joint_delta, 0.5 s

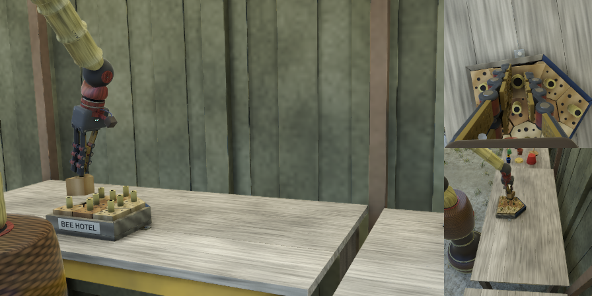R joints 6 -4 47 92 27 45 -97, 552 39 168, 10 31 -94, 95 -32 0, 16. Torso joints 218. Camera -735 -701 416, 96 24 -15, 24 -97 -3

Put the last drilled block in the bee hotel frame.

R494516513491506494457484
